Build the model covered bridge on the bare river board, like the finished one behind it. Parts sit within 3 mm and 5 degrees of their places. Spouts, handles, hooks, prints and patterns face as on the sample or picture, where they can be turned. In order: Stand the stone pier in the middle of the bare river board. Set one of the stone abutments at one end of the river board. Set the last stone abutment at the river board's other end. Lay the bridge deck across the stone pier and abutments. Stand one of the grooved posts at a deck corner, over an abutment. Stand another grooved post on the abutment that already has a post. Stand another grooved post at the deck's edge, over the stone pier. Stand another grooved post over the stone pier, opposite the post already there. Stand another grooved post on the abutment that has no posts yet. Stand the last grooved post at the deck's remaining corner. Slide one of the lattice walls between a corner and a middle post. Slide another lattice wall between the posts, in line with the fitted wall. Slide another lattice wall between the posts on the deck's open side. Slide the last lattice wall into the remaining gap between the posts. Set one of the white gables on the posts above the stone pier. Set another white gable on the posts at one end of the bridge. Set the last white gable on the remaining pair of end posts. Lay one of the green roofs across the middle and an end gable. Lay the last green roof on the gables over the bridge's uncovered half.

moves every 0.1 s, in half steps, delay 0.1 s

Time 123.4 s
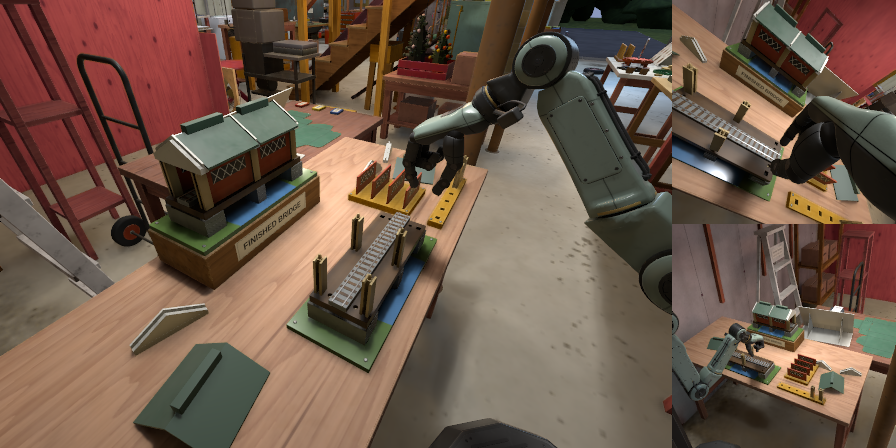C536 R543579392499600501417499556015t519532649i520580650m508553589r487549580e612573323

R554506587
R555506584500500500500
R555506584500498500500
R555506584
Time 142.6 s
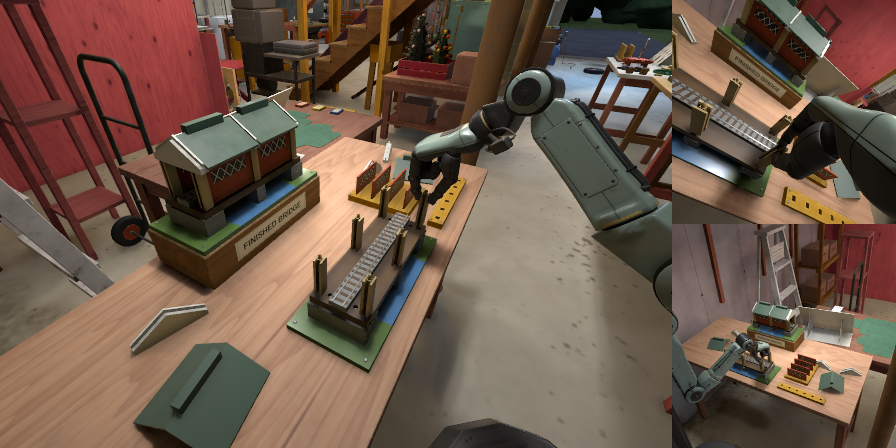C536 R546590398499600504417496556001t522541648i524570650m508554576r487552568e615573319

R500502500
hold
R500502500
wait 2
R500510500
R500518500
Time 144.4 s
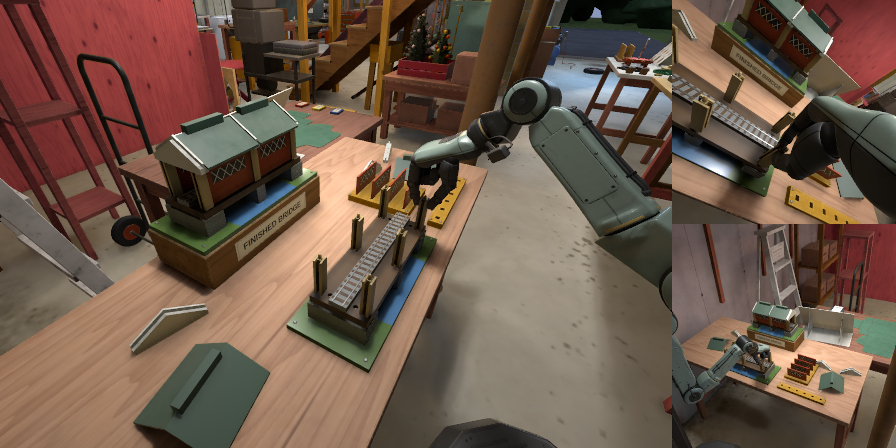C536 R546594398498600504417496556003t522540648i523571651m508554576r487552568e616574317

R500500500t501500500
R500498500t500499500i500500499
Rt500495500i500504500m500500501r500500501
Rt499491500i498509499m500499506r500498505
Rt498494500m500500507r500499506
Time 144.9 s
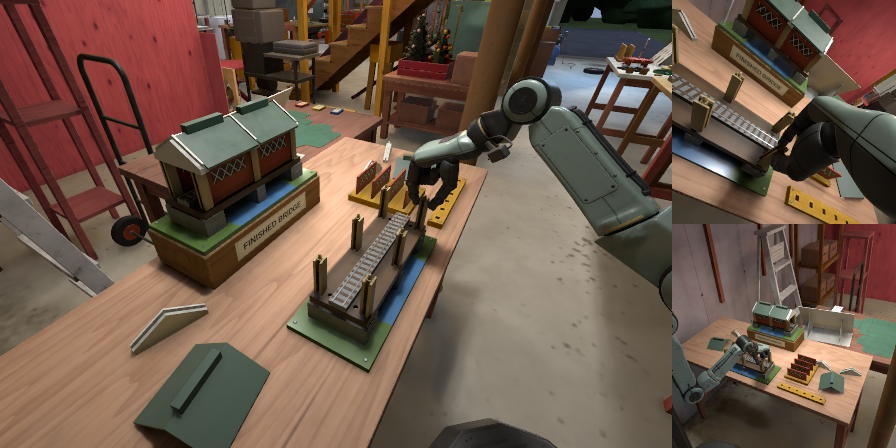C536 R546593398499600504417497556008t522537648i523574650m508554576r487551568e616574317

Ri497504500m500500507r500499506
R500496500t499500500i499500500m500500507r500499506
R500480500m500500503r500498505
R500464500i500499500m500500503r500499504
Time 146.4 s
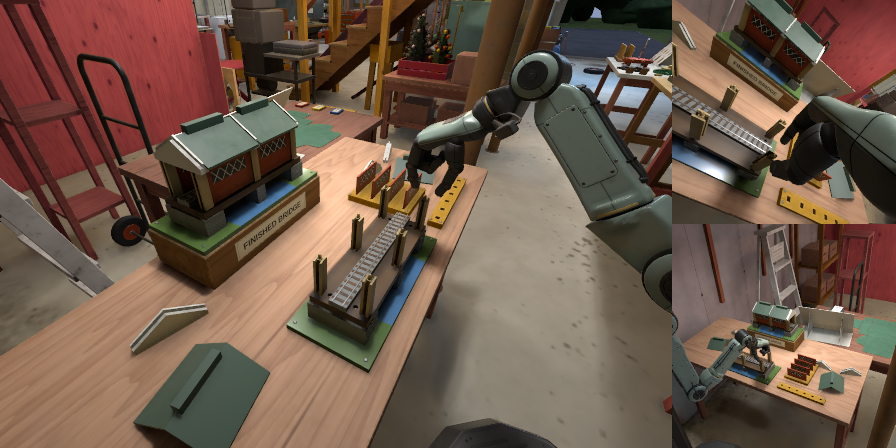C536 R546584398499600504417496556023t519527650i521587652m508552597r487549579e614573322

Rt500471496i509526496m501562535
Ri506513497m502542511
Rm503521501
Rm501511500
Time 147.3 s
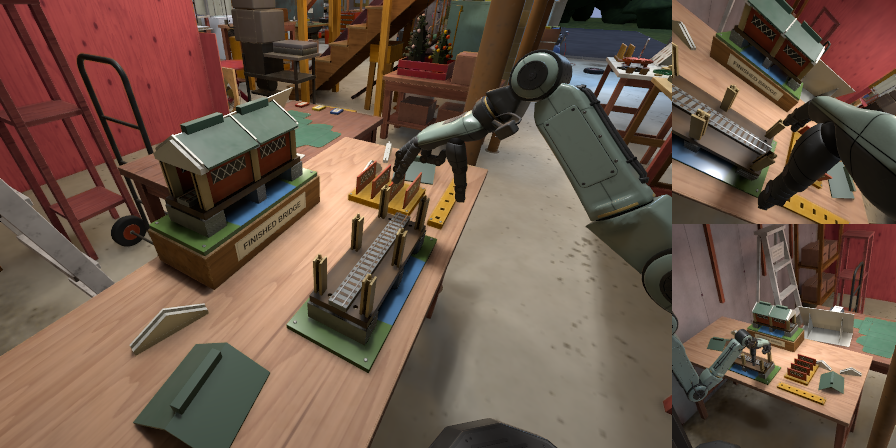C536 R546584398499600504417496556115t519487647i530625649m508626650r487549579e614573322

R494502522t500513501i500490501m500491500
R491502525501498502500t500512500i500490500m500490500
R489502531t500509500i500490500m500489500
R488504536t500508500i500490500m500489500
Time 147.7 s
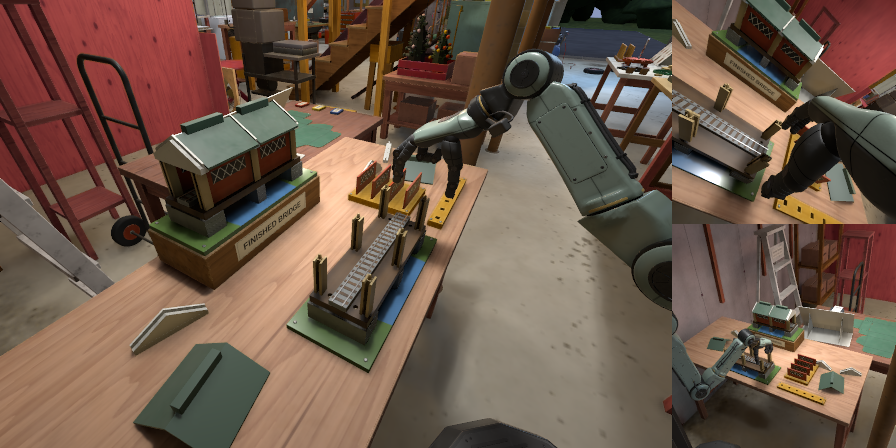C536 R545585403498600504417496555095t519501649i530614651m508617650r487549579e612573325

R484504543500500500500t500509500i500490500m500489500
R484504545t500510500i500490500m500489500
R485504547500498500500t500510500i500490500m500489500
R485504547t500509500i500490500m500489500
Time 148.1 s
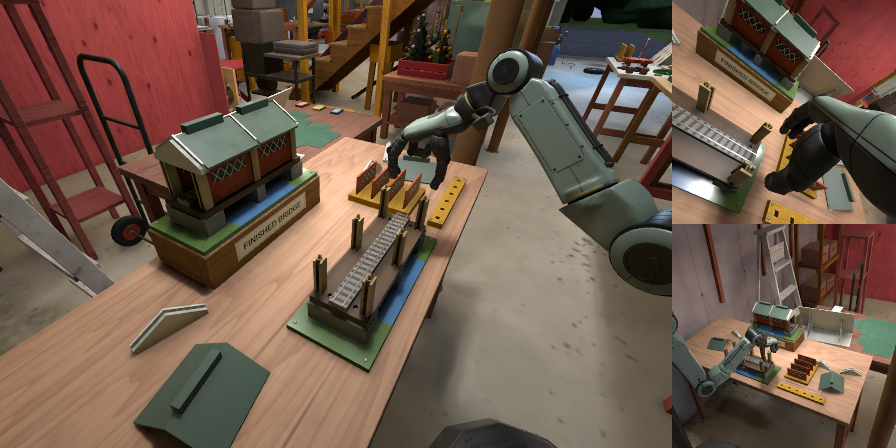C536 R541586412498600504416496555071t519512649i530601650m508603650r487549579e608571332

R485504547t500508500i500490500m500489500
R486504546t500508500i500489500m500489500
R485504547501500502500t500509500i500489500m500489500
R485504547t500510500i500489500m500489500
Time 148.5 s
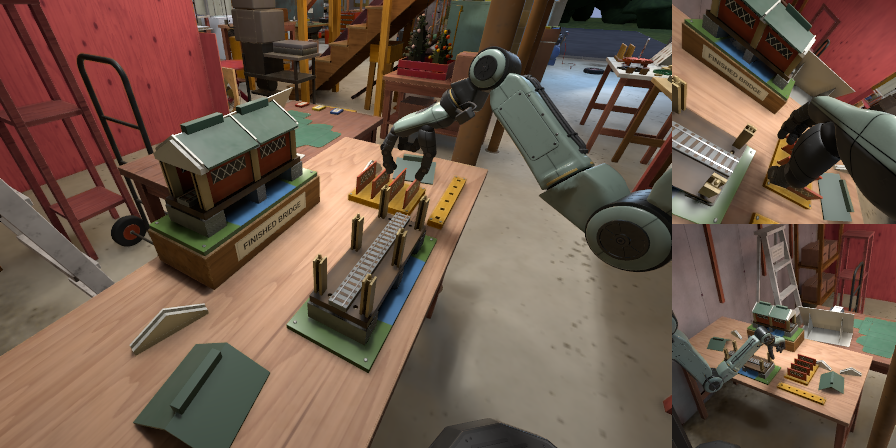C536 R538587422498600504416497554047t519522649i530588651m508589650r487549579e604569341

R485504547500500500500t500511500m500489500
R485504547500498500500t500510499i500493499m500494499
R485504547t500505499m500496499
R484504545501500502500t500501499
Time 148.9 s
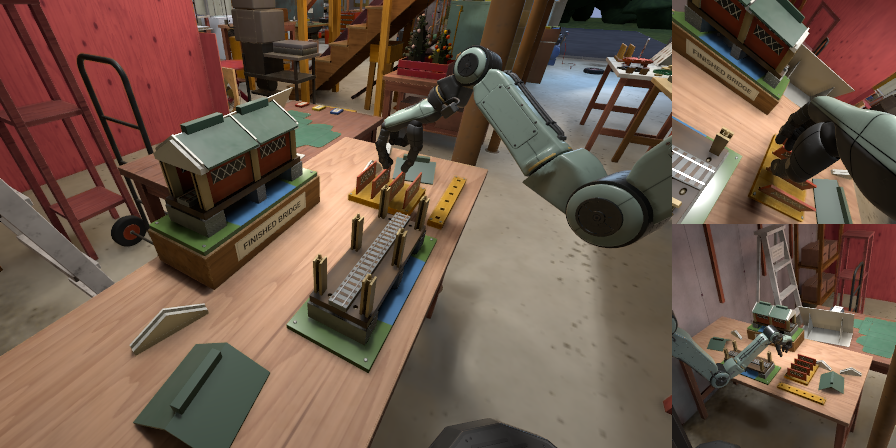C536 R534588433498600503415497553023t519534649i530577650m508576650r487549579e600565349

R484504545t501505498i500496499m500496499r500500499
R486504546t500501500i501500500m500499500r500500501
R486504546500498500500t500503500i500499500m500499500r500499500
R485504547t501508498i499496499m500497499r500500497
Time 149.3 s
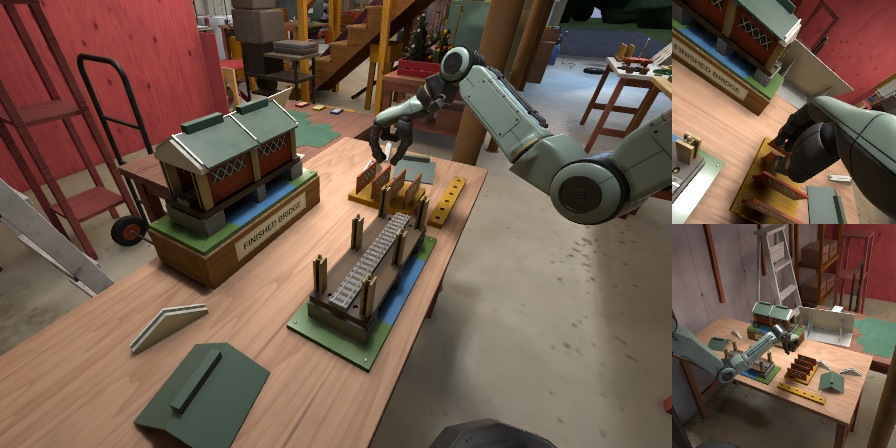C536 R531589444498600503415496553015t520539647i531573649m508573649r487549579e597561358

R485504547501500502500t500499501i500501501m500501501r500500501
R485504547i500502501r500500501
R485504547
R484504545500498500500
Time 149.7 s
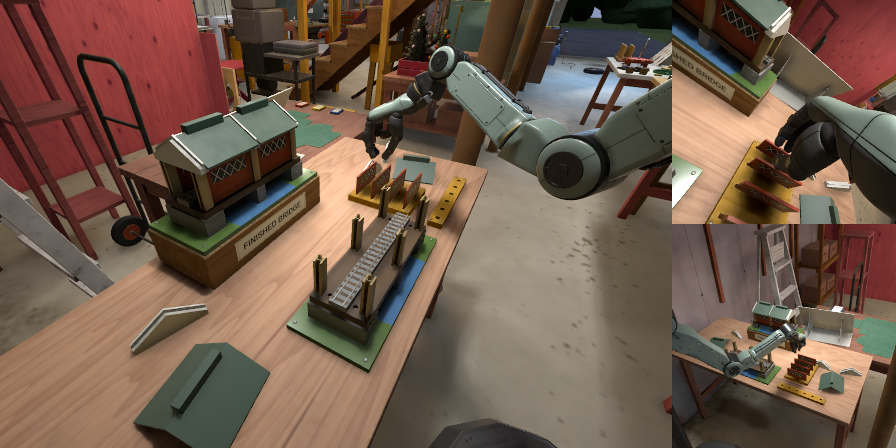C536 R527590454497600502415497552015t520540648i530573650m508574650r487548579e593555366

R485504544
R485506544501500502500
R487514539
R490520533501500502500
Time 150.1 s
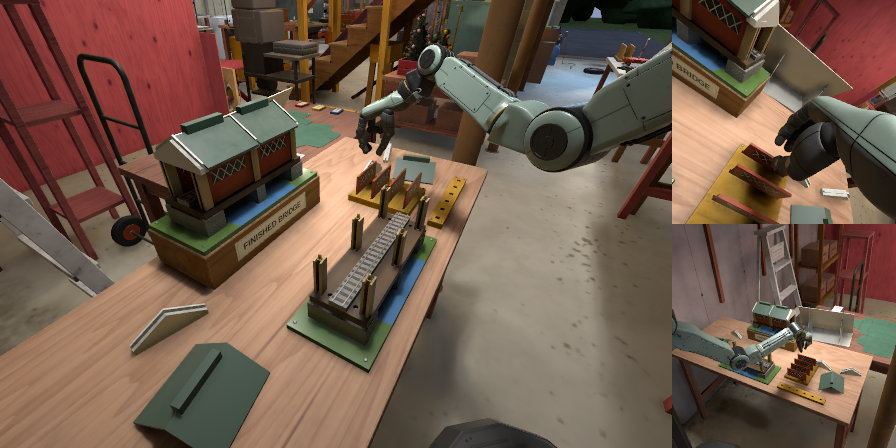C536 R524591465497600501414497552017t519538649i530574650m508575650r487548580e590547375

R494526522
R496530514
R498530505
R501524502
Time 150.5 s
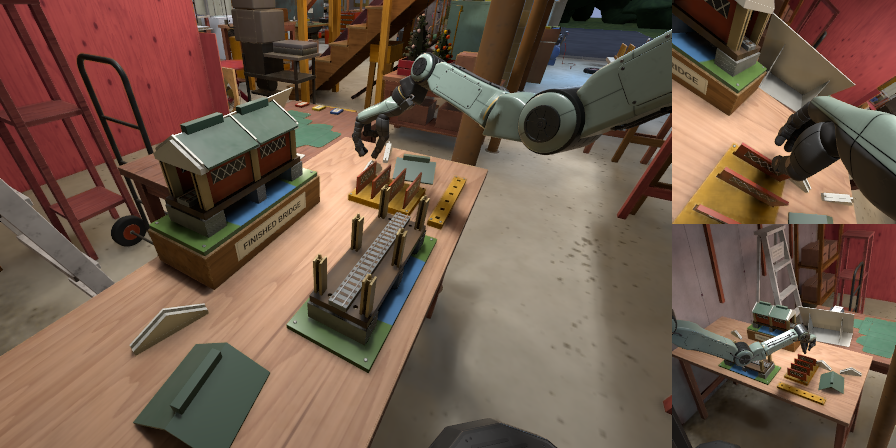C536 R522597470497600501414496552017t519538649i530574650m508575650r487548580e588543380

R500518500
R500512500
hold
hold
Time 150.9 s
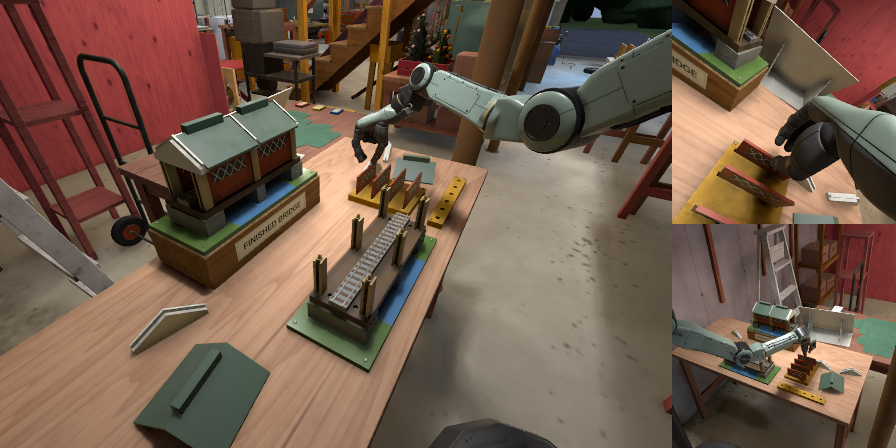C536 R522602470496600502414496552017t519538649i530574650m508575650r487548580e588543380

hold
R500514500
R500528500499498498500t500502500i500497500m500498500
R500532500t500506500i500494500m500495500
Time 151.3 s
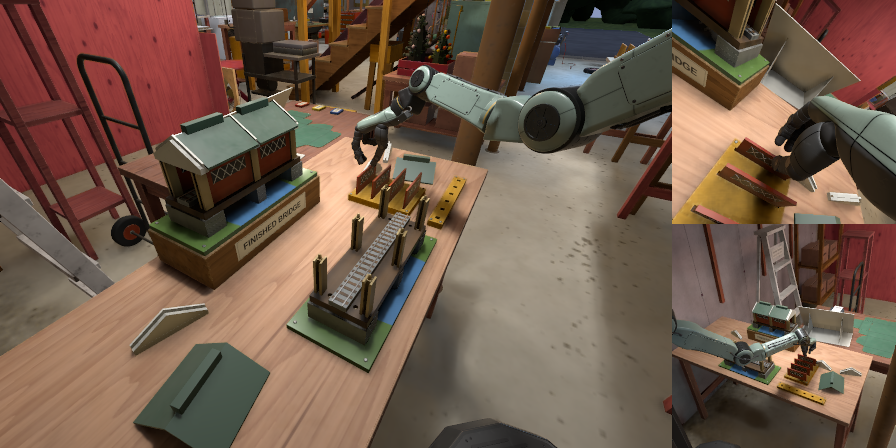C536 R522604470497600502414496551017t519538649i530574650m508575650r487548580e588543380

R500528500i500494500m500495500
R501522497t500505500i500494500m500494500
R500514500t500505500i500494500m500494500
R500508500t500505500i500494500m500494500
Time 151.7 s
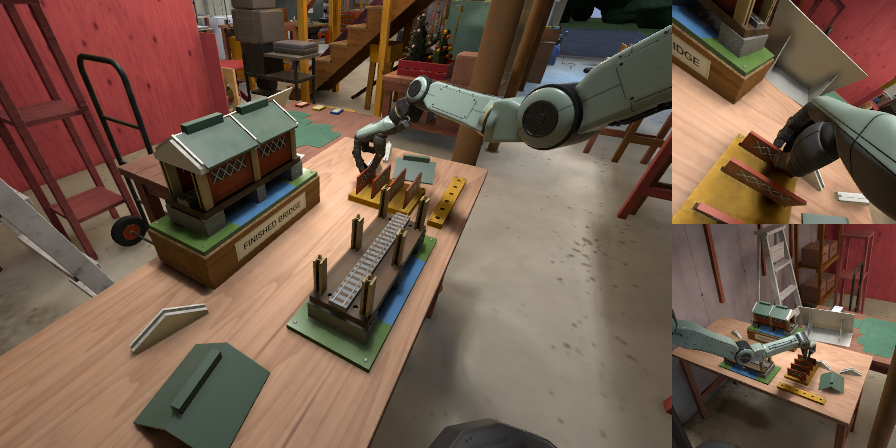C536 R522610470497600501414497551005t520544649i530567651m508568650r487548580e588542381

Rt500501500i500498500m500495500
Rt500505498i499496498m500498498r500500499
Rt501510496i499495497m500497497r500500497
Rt501515495i499494497m500496497r500500496
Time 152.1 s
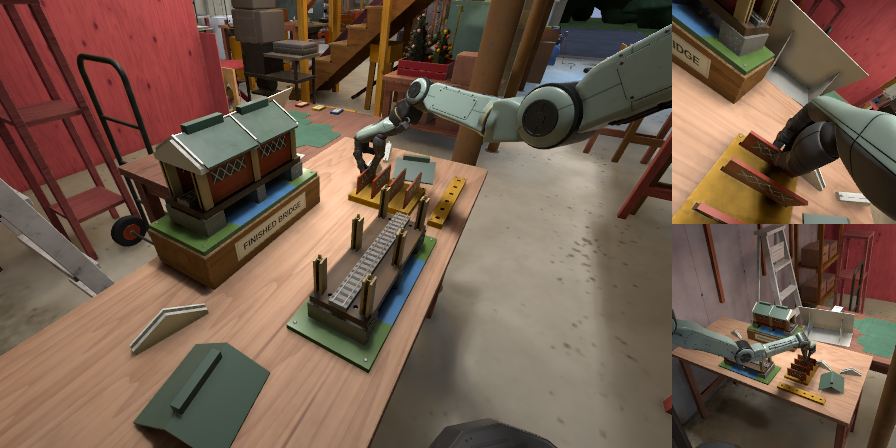C536 R522610470497600501414497551001t520544649i531565650m508565650r487548579e588541381

Rt501513496
Ri498493498r500500496
hold
R500496500r500500497
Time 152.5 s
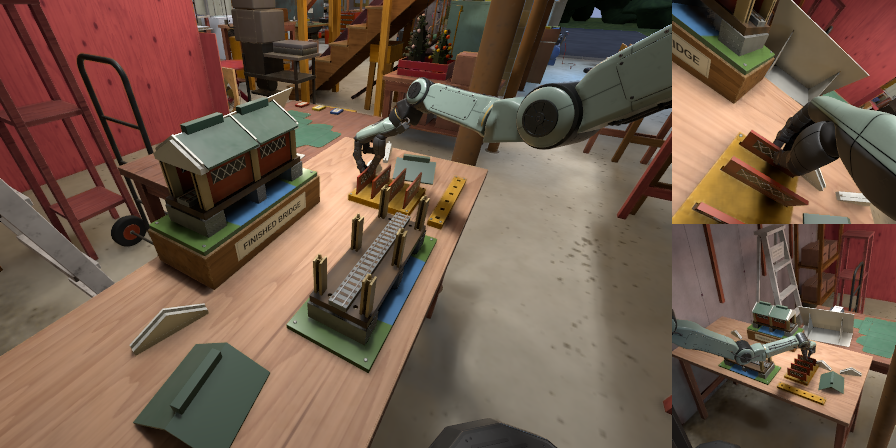C536 R522610470497600501414497551000t520546648i531565650m509565650r487548574e588541381

R500482500m499495497r500501497
R499462498
R498438488r500501497
R496424475
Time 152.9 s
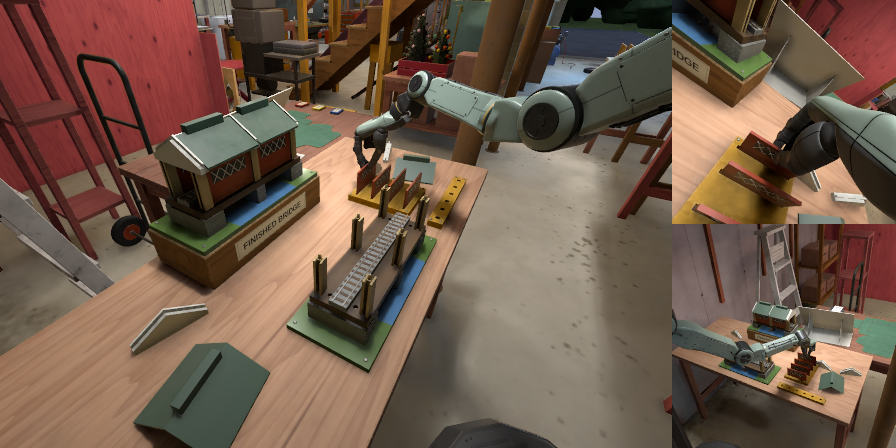C536 R522604470497600501414497551000t519546648i530565650m508565649r487549571e588542380

R488436449i499493497m500495498r500501497
R483456427
R480468413498500501500
R479470407r499502499
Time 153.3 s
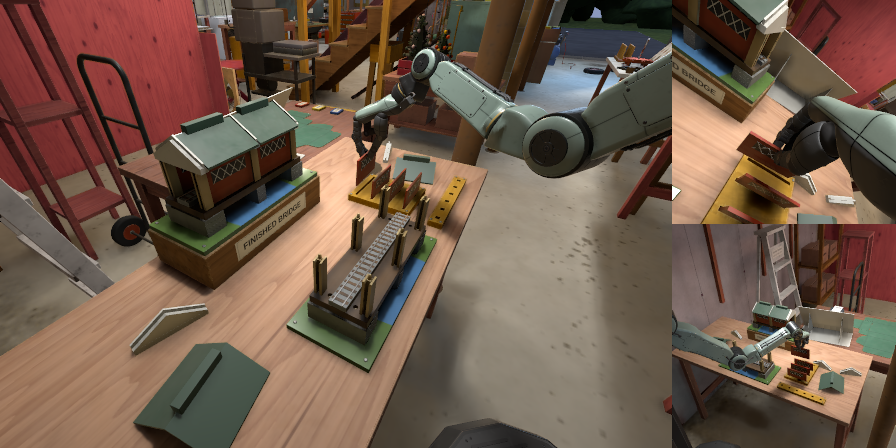C536 R519591457497600502414496551000t519546648i531564650m508566650r487550568e589550372

R480470404497500499500
R480470404496500500500
R478470405
R478470405
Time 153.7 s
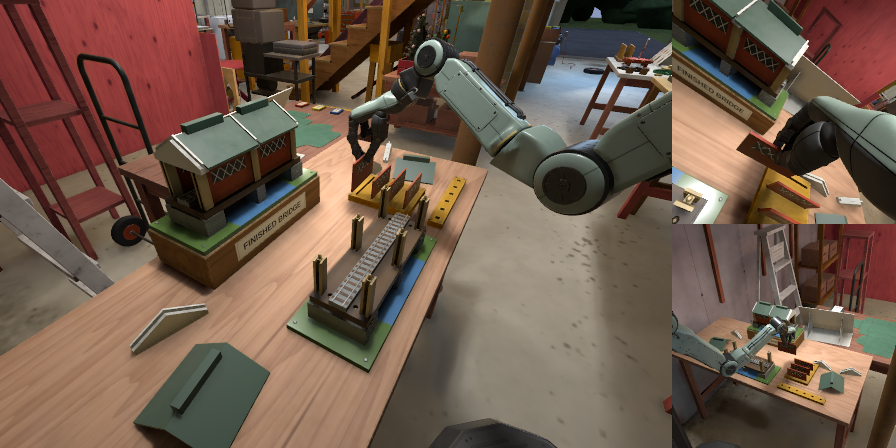C536 R515584436496600501414496552000t519546648i531564650m508566650r486552567e590558359

R477470403
R478472405
R478470405496500500500
R480470404t502513496
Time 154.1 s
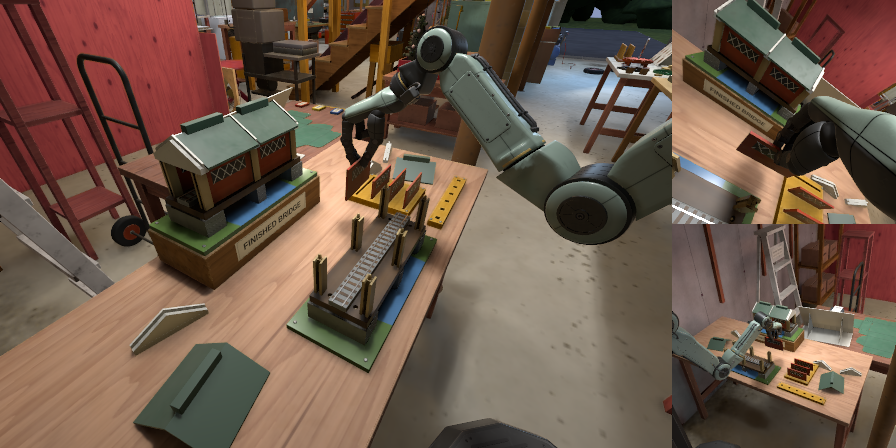C536 R510578415496600501415496552000t519546648i531564650m508566650r486552567e590563348

R480470404
R478470405
R478470405496498500500
R478470405
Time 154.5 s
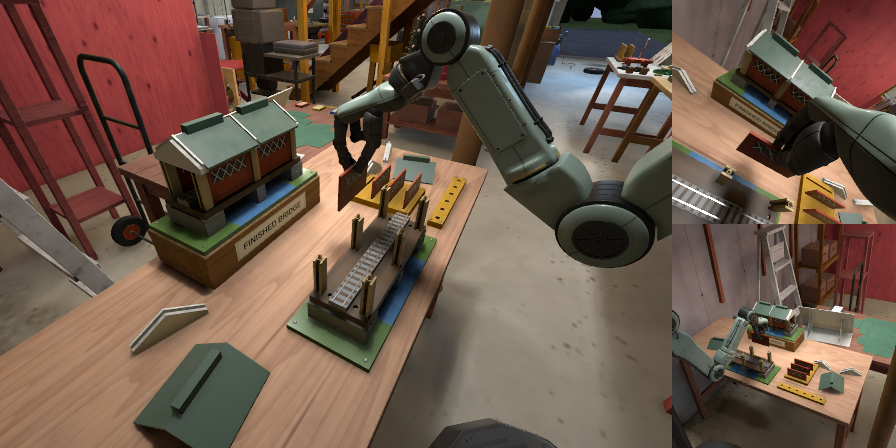C536 R505571394495600500415496552000t520546648i531565650m509566650r486552567e589566339

R478470405
R478472405498500501500
R481488415496500502500
R484508429
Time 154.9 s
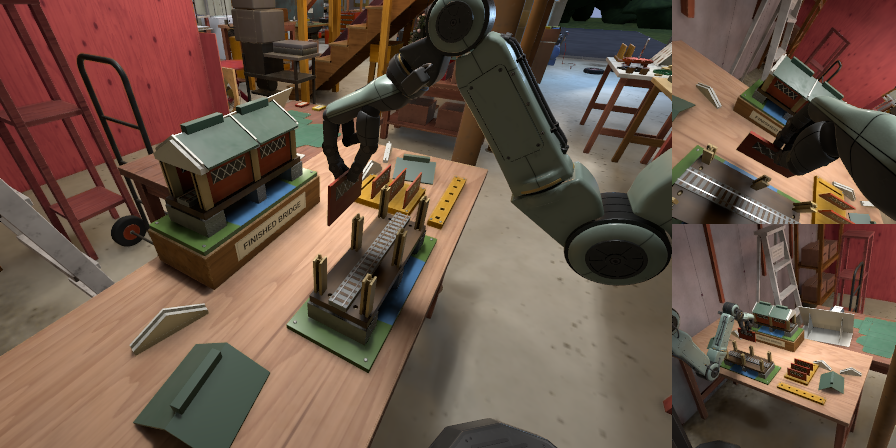C536 R501565373494600498415496552000t520546648i531565650m509566650r486552567e587567332

R491524457
R496532484
R499522498
R500508500
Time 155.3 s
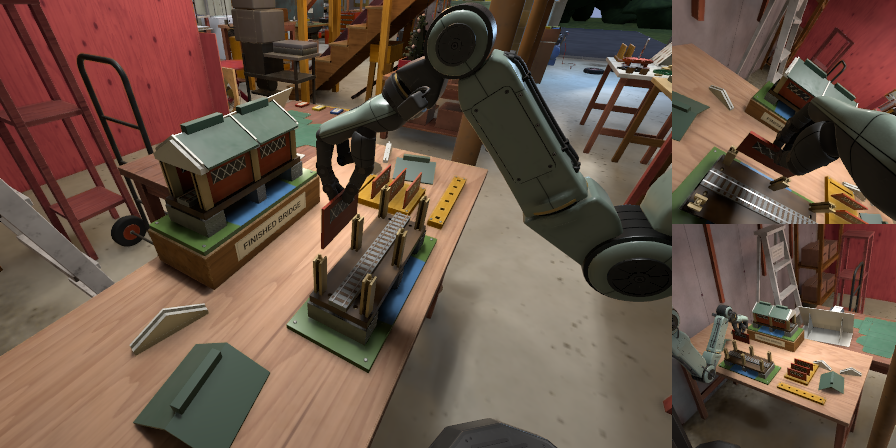C536 R499570365495600497415497552000t520546648i531565650m509566650r486552567e590569327

hold
hold
hold
R501504502500504500500
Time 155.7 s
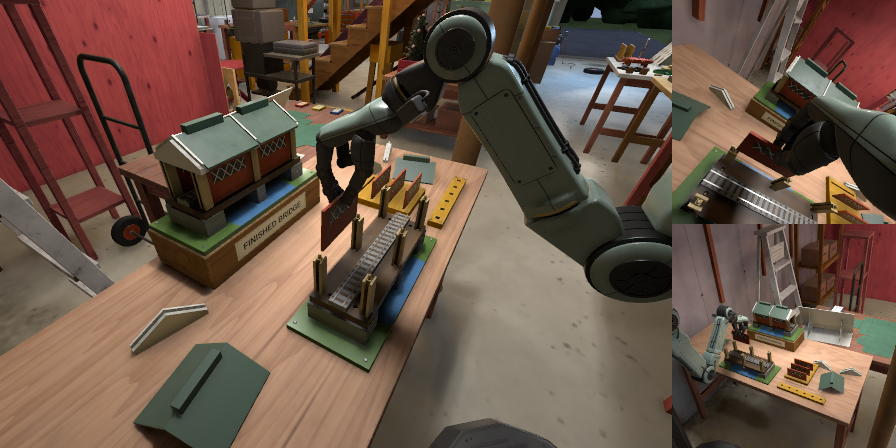C536 R499570365494600497414497552000t520546648i531565650m509566650r486552567e591569327

R501510502500508500500
R503512501498506501500
R503510501t503512496
R502508504
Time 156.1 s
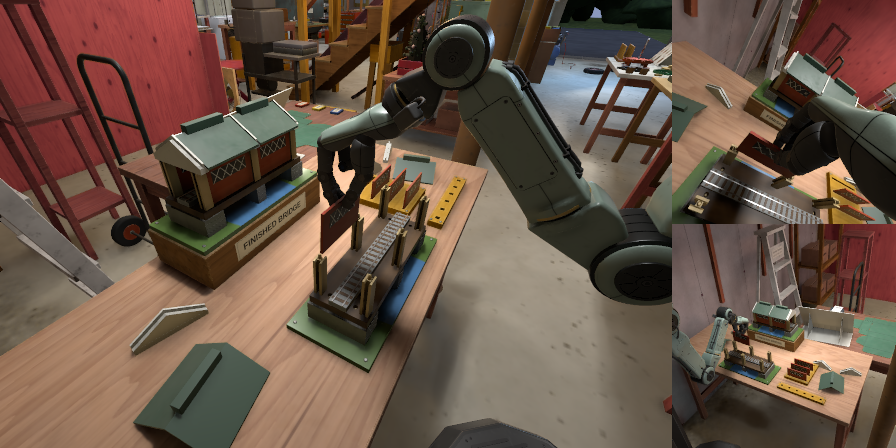C536 R499572365494600497417497555000t520546648i531565650m509566650r486552567e592569326

R502506504
R500506500504500498500
R498506496505500497500
R497506495507500496500
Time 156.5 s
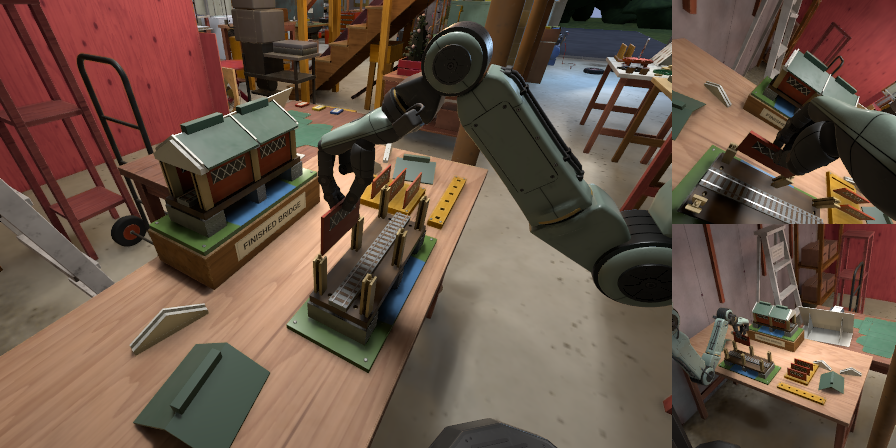C536 R499574366495600498417497555000t520546648i531565650m509566650r486552567e593569325

R497506495507500496500
R498502496
R499500498
hold
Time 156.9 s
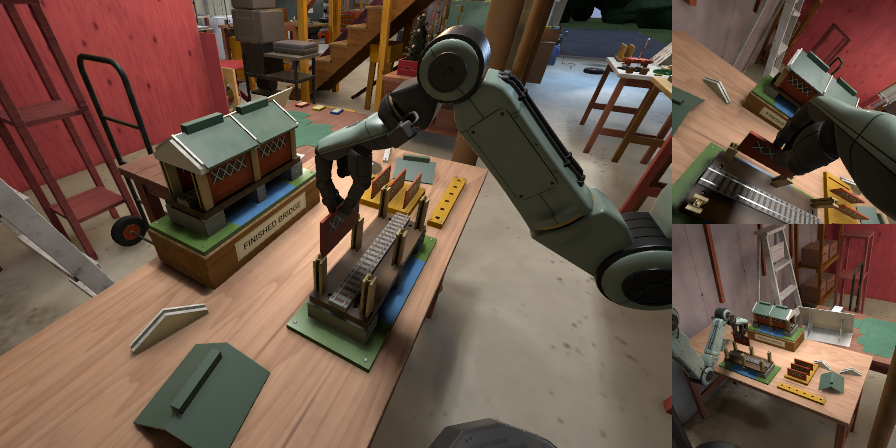C536 R499575365497600502416496555000t520546648i531565650m509566650r486552567e592570324

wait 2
R500514500
R500530500
R502538499
R500538500
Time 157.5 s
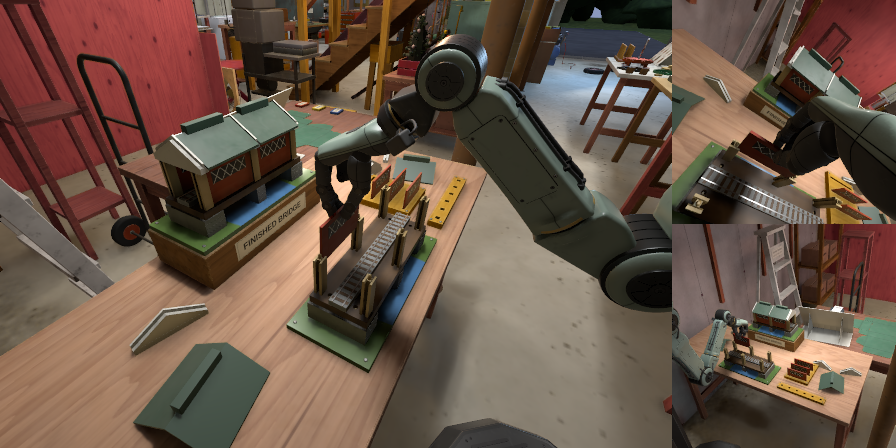C536 R499578365497600502416496555000t520546648i531565650m509566650r486552567e594570324

R500540500
R500540500
R500538500
R502536499
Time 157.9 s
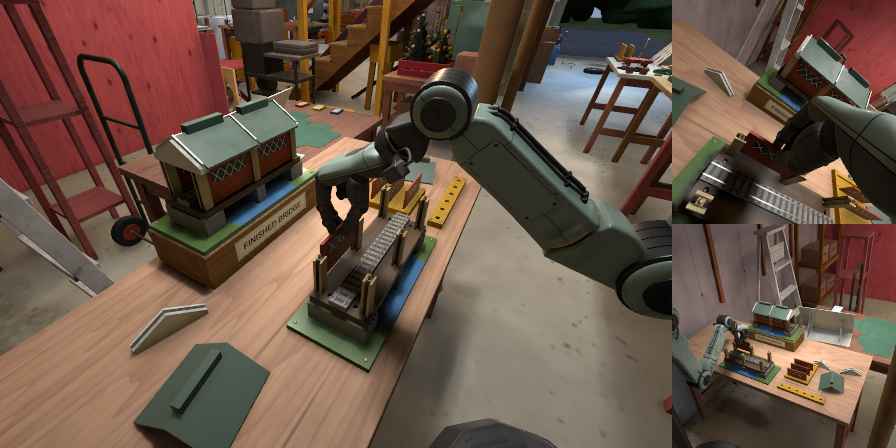C536 R499587365497600502416496555000t520546648i531565650m509566650r486552567e598571322

R502526499
R500516500
R500508500
hold
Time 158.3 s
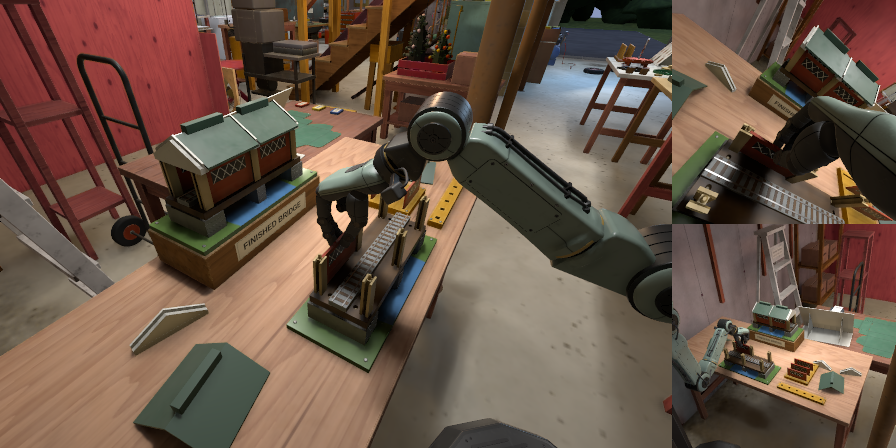C536 R499593365497600502416496555000t520546648i531565650m509566650r486552567e601572321

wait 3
Rt501506498i499497499m499497499
R500500500t500499500i500499500m500499500
Ri500501500m500501500
hold
Rt501500500i500502500m500502500
R502496499t500499500
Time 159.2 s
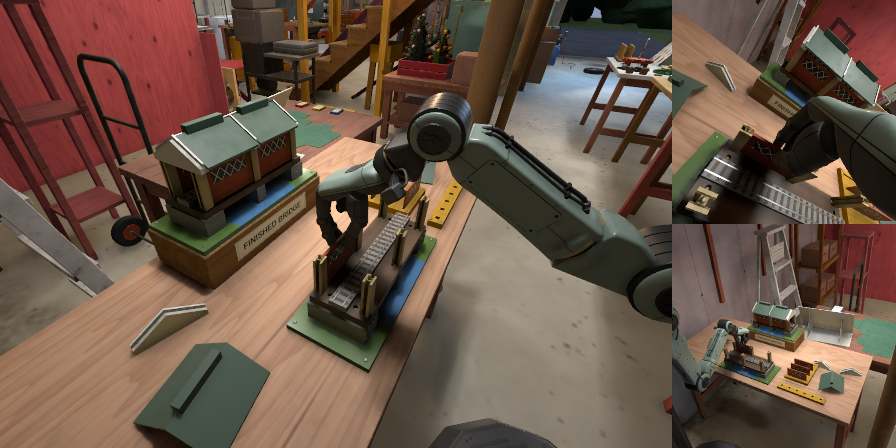C536 R499593365497600502416496555003t520544649i531566650m508567650r486552567e601572321

R502480499t500495500i500506500m500505500r500500501
R502460504t500498500i500502500m500501500r500498504
R506442519t500496500i500505500m500504500r500498505
R512436539t500496500i500505500m500504500r501497508
